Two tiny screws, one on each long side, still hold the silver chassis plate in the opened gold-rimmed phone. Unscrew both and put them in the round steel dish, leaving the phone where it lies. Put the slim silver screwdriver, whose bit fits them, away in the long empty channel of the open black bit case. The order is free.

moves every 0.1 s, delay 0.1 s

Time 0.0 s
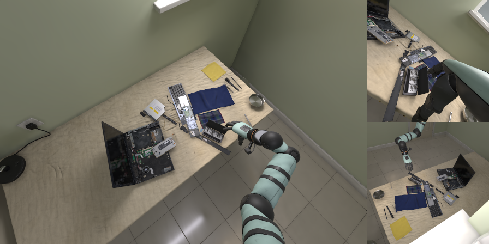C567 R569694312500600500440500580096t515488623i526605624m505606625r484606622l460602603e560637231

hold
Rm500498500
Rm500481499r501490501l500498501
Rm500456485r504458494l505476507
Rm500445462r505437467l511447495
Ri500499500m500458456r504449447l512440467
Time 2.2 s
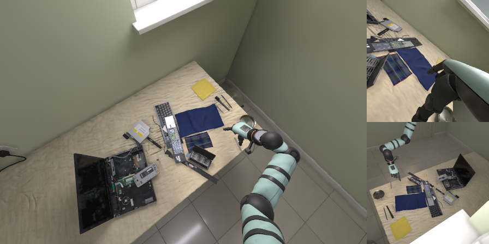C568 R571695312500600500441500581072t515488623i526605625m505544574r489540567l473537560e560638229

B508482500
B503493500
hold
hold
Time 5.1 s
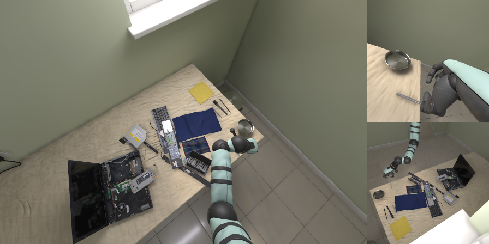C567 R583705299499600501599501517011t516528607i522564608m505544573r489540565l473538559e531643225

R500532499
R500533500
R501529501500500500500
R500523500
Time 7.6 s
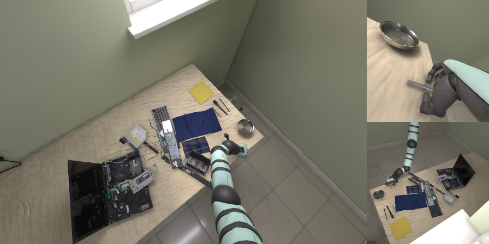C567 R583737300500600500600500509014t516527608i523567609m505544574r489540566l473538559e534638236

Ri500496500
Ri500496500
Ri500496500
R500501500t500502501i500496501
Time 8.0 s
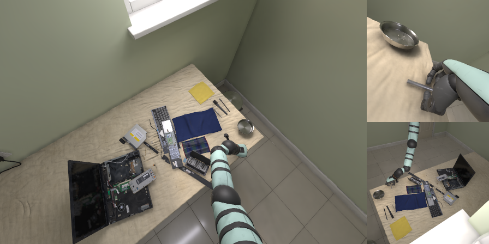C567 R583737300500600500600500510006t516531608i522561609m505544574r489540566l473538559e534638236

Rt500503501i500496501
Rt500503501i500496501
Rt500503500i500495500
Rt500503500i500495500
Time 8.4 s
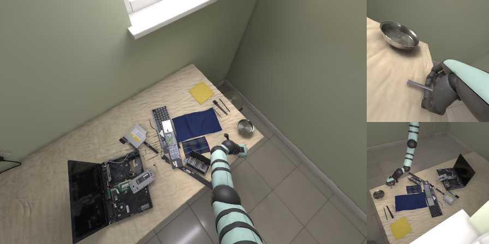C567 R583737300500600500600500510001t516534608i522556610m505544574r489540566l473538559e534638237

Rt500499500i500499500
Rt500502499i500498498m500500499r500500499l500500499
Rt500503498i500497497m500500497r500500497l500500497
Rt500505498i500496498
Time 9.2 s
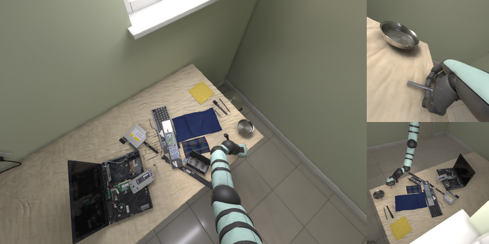C567 R583737300500600500600500510000t515535608i521553609m505544569r489540561l473538555e534638237

hold
R500498499m500500497r500501498l500501498
R500496499
R500493500
R500490501500499500500t501504499m500501498r500501499l500501499
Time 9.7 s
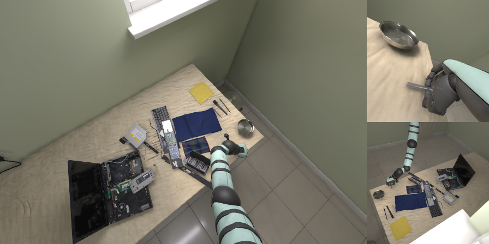C567 R583736299500600500600500510000t515535608i521553609m505544566r488541558l473539553e533639236

R500485500500496500500
R501478500500493500500
R501470500500490500500
R500464501500487500500
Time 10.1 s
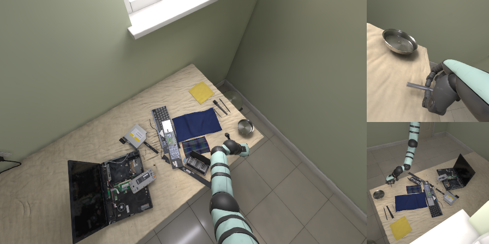C567 R583729299500600500599500515000t515535608i521553609m505545564r488542558l472540552e533641229

R499463500500485500500
R496464500500484500500
R488469499500483500500
R478476499500480500500
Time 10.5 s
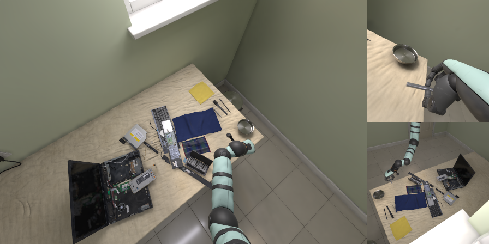C567 R583713300500600500593500537000t515535608i521553609m505545564r488542558l472540552e531645217

R466484499500478500500
R457489499500476500500
R452491498500475500500
R450492497500474501500t502505498i500496499
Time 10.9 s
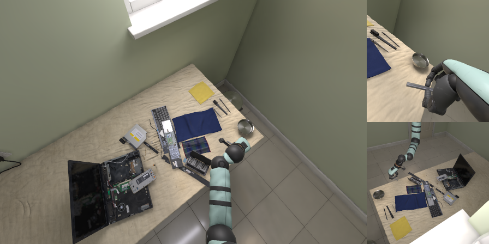C567 R569705299500600500576500565000t515535608i521553609m505545564r488542558l472540552e529647204

R449493498500474501500
R450494498500474501500
R450494498500474501500
R449493498500475501500
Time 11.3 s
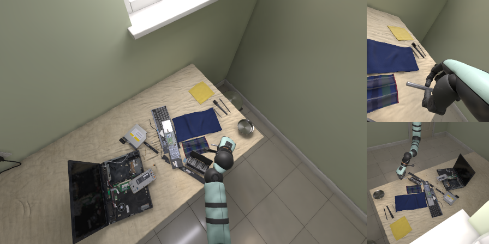C567 R547701297501600500545500589000t516535608i521553610m505545564r488542558l472540552e529647192

R449493499501475501500
R449494498500474501500
R449494497500474501500
R449494499500474502500
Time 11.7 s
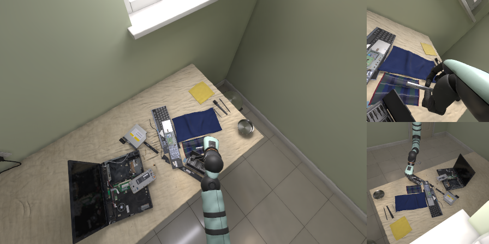C567 R525698296501600500507500600000t516535608i521554610m505545564r488542558l472540552e530646186

R449495498500474502500
R449494498500475501500
R448495498499475501500
R448495499499474501500
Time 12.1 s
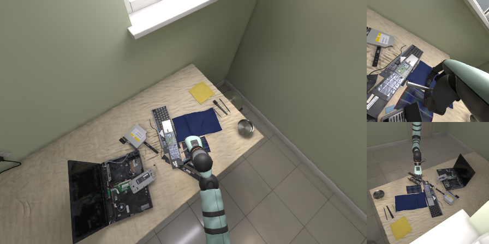C567 R503695294501600501469500595000t516535608i521554610m505545564r488542558l472540552e530647189

R449496498499474502500
R449496497499475502500
R449496498499475501500
R448496498499475501500
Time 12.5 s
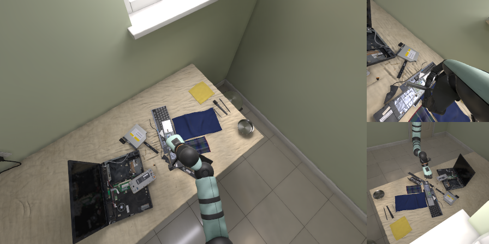C567 R480693293501600501435500576000t516535608i521554610m505545564r488542558l472540552e528647200

R449496498499475501500
R449496498499474501500
R449496499499474501500
R448495498499475501500
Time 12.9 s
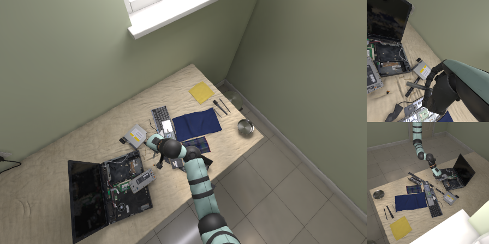C567 R461691291501600501413501550000t516535608i521554610m505545564r488542558l472540552e522645218

R448495498499475501500
R451495498499475501500
R459495499498480501500
R470497499498486501500
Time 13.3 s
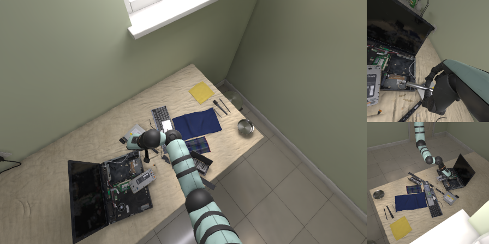C567 R436689290501600501400500508000t516535608i521554610m505545564r488542558l472540552e510637236

R485498499499492501500
R496499499500498500500
R500500500
hold
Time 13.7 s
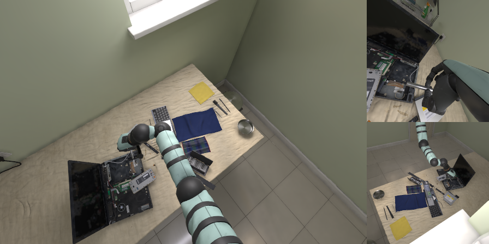C567 R428688289500600500400500495000t516535608i521554610m505545564r488542558l472540552e504632242

B499500500
B494499500
B485497500
Rt501504498i500495497 B475494500
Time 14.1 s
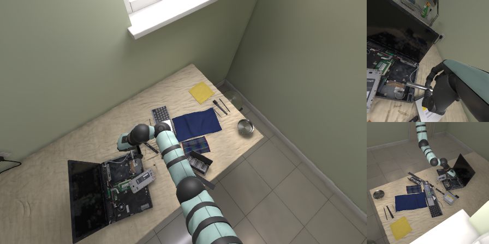C567 R428688289500600500400500495000t516535608i521554610m505545564r488542558l472540552e505632242

B466492500
B458490500
B451489500
B445487500
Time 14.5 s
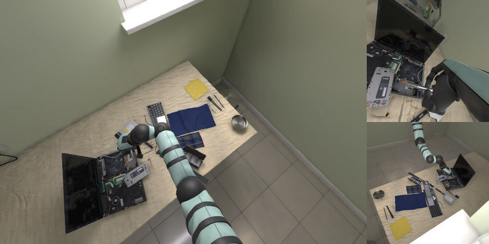C568 R435690291500600500400500496000t516535608i521553610m505545564r488542558l472540552e513634241

B440486500
B437485500
B436485500
B436485500
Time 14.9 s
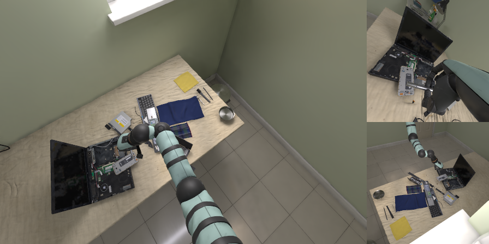C568 R438690286500600500400500497000t516535608i521553610m505545564r488542558l472540552e514633238

R500500500 B436485500
B439486500
B444487500
B450488500
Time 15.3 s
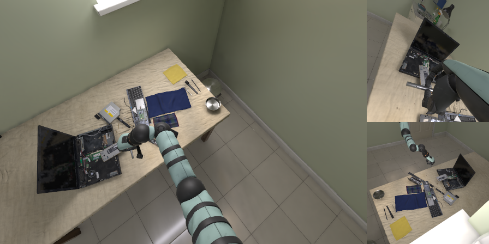C568 R436690288500600500400500497000t516535608i521553610m505545564r488542558l472540552e511633239

B457490500
B464492500
B473494500
B483496500
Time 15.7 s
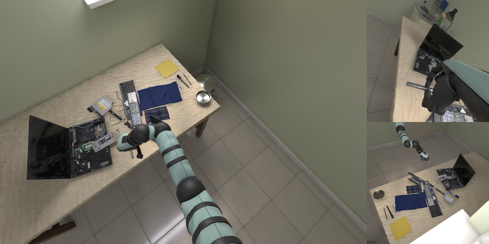C567 R433689291500600500400500496000t516535608i521553610m505545564r488542558l472540552e508633243

B493498500
hold
hold
hold
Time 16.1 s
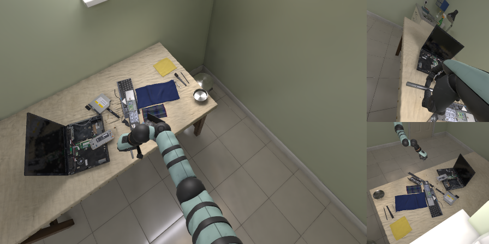C568 R431689289500600500400500497000t516535608i521553610m505545564r488542558l472540552e506633241

hold
hold
R500503500
R500508500e500509500
R500515499e500517500
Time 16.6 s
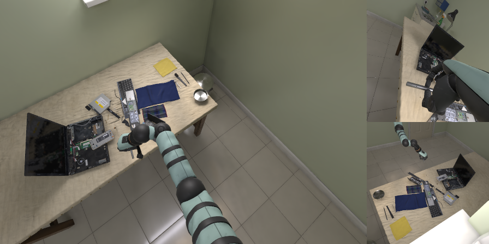C568 R431690289500600500400500497000t516535608i521553610m505545564r488542558l472540552e506633241

R500521500e500521500
R500526501e500521499
R500525500e500521499
R500521499e500521499
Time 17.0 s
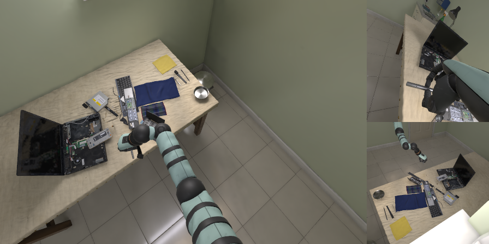C569 R431694285500600500400500496000t516535608i521553610m505545564r488542558l472540552e507635237

R500519500e500521500
R500521500e500521500
R500521500e500521500
R500521500e500521500
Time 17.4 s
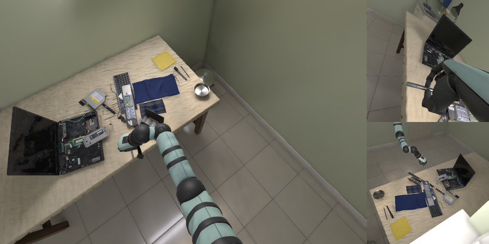C568 R437693290500600500400500497000t516535608i521553610m505545564r488542558l472540552e513634241

R500520500e500521500
R500520500e500521500
R500520500e500520500
R500517500e500519501
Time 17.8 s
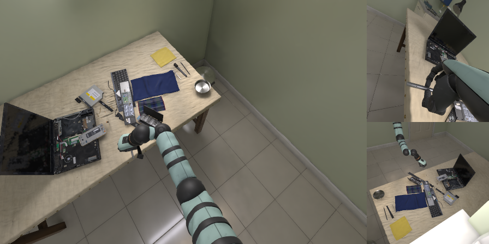C568 R431694285500600500400500496000t516535608i521553610m505545564r488542558l472540552e507635237

R500511500e500516502
hold
hold
hold
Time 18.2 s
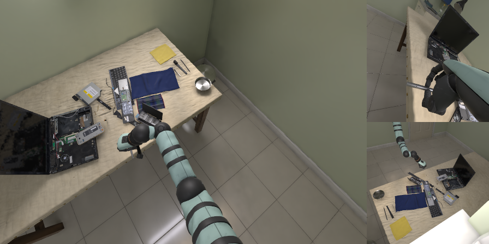C568 R432689288500600500400500496000t516535608i521553610m505545564r488542558l472540552e508633240

hold
hold
R499504500500497500500
R499508500500493500500
R499511501500489500500
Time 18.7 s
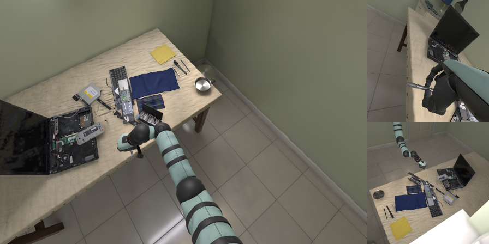C568 R432691287500600500400500494000t516535608i521553610m505545564r488542558l472540552e507633240

R499513501500486500500
R499514501500485500500
R499514501500486500500
R499512501500489500500
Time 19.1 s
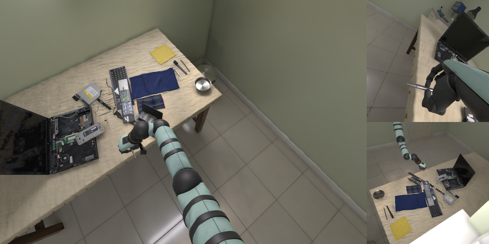C568 R431695288500600500403500477000t516535608i521553610m505545564r488542558l472540552e504627247

R499508500500491500500
R500504499500495500500
R500501500
hold
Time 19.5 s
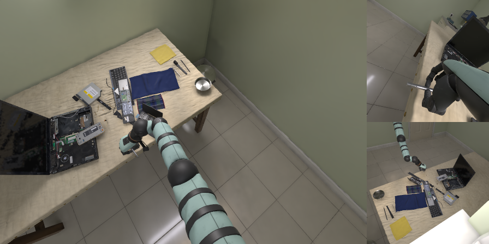C568 R431700288500600500407500462000t516535608i521553610m505545564r488542558l472540552e501622253

hold
hold
hold
R500502500
R500504500500501500500
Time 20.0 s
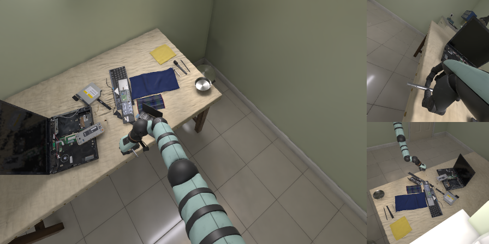C568 R431700288500600500408500462000t516535608i521553610m505545564r488542558l472540552e501622253

R500505499500503500500
R500507499500503500500
R500508499500503500500
R499507500500503500500
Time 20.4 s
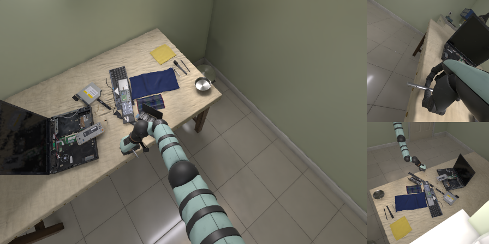C568 R431702288500600500406500465000t516535608i521553610m505545564r488542558l472540552e501623252

R499506499500503500500
R500504500
R500502500
hold
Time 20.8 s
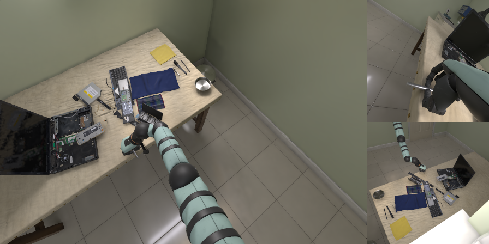C568 R431705288500600500405500468000t516535608i521553610m505545564r488542558l472540552e502624251

hold
hold
Rt501502500i500498499
Rt500499500i500499500
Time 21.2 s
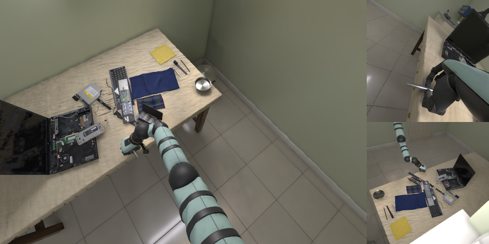C568 R430705288500600500405500468000t516535608i521553609m505545564r488542558l472540552e502624251

Ri500501500
Rt500499500
Rt500499500i500502500
Ri500502500
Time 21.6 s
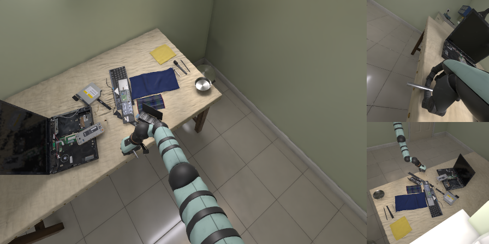C568 R430705288500600500405500468001t515533608i521554609m505545564r488542558l472540552e502624251

Rt500495500i500506500m500500501
Rt500490501i501512500m500499505r500499504l500499504
Rt500489502i501513500m500500506r500499505
Rt500492501i501510500m500500506r500499506l500499505
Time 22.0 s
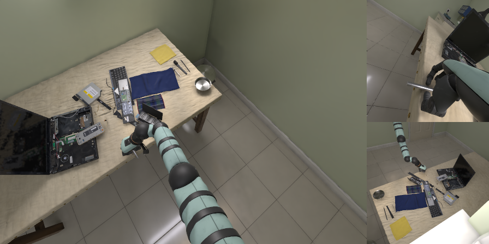C568 R430705288500600500405500468011t516527608i522562609m505544567r488541560l473539554e502624251

Rt500498500i500503500m500500506r500499505l500499505
Rt500501500i500499500m500499504l500499503
Rt500504499i499495499m500499500r500500499l500499500
Rt500504499m500500497r500500497l500500497
